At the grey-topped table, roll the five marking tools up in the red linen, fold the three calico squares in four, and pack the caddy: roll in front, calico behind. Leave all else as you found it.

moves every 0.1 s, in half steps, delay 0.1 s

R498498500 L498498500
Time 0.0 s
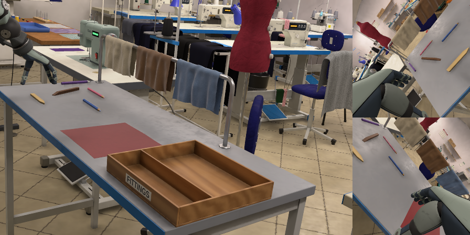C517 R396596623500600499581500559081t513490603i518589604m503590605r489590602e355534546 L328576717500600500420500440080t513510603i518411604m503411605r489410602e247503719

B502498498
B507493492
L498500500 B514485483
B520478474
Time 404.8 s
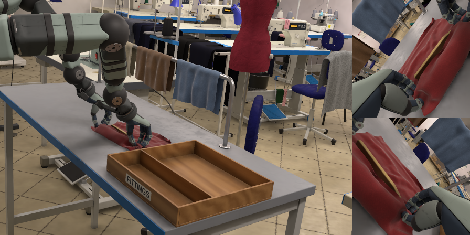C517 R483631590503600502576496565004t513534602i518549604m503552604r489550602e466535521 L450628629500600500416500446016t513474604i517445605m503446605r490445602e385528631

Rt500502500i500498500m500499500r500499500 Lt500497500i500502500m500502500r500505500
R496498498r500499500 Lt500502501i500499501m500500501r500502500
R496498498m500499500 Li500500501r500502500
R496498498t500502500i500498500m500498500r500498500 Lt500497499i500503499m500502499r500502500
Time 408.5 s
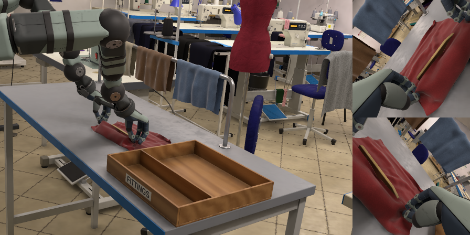C517 R482627589503600503576496565000t513536603i518546605m504545605r489541602e467532519 L450625629500600500416500446000t513464603i517453605m504455605r490458602e385525631

hold
L498498498
hold
Li500506498
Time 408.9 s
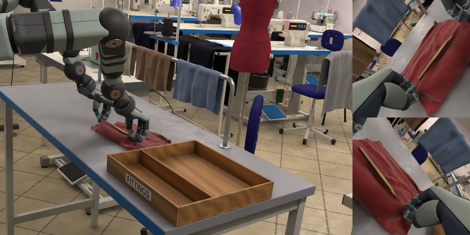C517 R482626589503600502576496565000t513536603i518546605m504545604r489541602e467532519 L450624629500600500416500446000t513464603i517454605m504455604r490459602e384525631

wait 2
R498496500 L498496502
R500494500 L500494504
R502494498 L503492508
R504494498 L505492509
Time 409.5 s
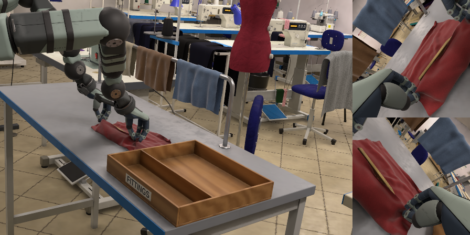C517 R482626589503600502576496565000t513536603i518546605m504545604r489541602e467532518 L450624630500600500416500446000t513464603i517454605m504455604r490459602e384525631

R504494500 L505492511
R506494501 L507494511
R504494502 L509496509
R504496502 L509498507
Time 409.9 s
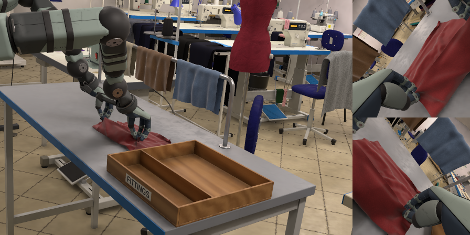C517 R483625589503600502576496565000t513536603i518546605m504545604r489541602e467531518 L452623632500600500416500446000t513464603i517454605m504455604r490459602e384525631

R504498502 L509498509
R506500503 L511498509
R508500505 L509500509
R508500505 L509502509
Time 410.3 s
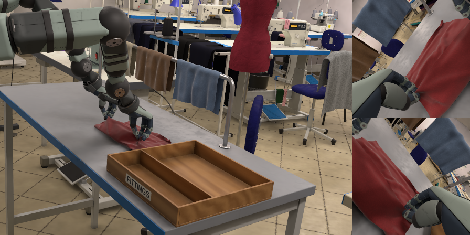C517 R485625590503600502576496565000t513536603i518546605m504545604r489541602e467531519 L455623634500600500416500446000t513464603i517454605m504455604r490459602e385525631

R506502505 L509502509
R506502505 L509502507
R506502503 L508502505
R504502502 L508500505
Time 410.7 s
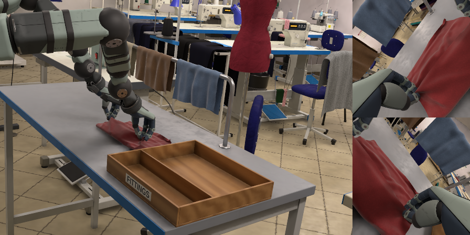C517 R487625591503600502576496565000t513536603i518546605m504545604r489541602e466532520 L457623636500600500416500446000t513464603i517454605m504455604r490459602e386527630

L506500505
R500500500 L502500502
R500498500
hold
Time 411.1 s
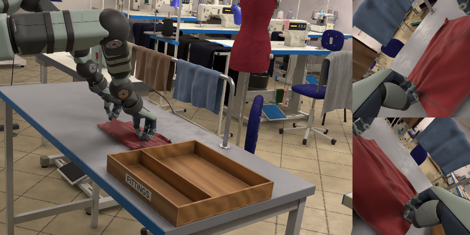C517 R487626592503600502576496565000t513536603i518546605m504545604r489541602e466533520 L458624636500600500416500446000t513464603i517454605m504455604r490459602e386528630

hold
hold
hold
hold
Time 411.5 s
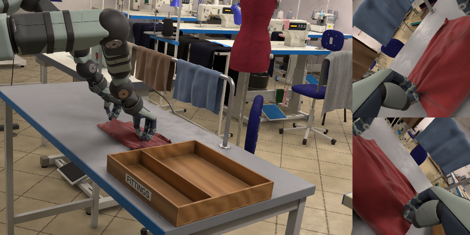C517 R487626592503600502576496565000t513536603i518546605m504545604r489541602e466533520 L458624636500600500416500446000t513464603i517454605m504455604r490459602e386528630

hold
R498500500 L498500500
R498502500 L498504500
R500506500 L498508500
R500508500 L500508498
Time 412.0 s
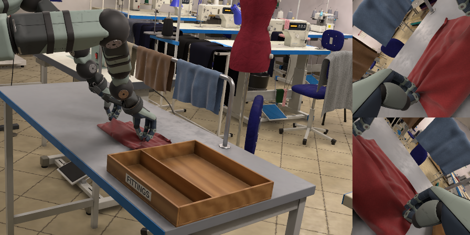C517 R487626592503600502576496565000t513536603i518546605m504545604r489541602e466533521 L458624636500600500416500446000t513464603i517454605m504455604r490459602e387528630

R500508498 L500508498
R498508498 L498508500
R496508498 L496510500
R496508498 L494510497
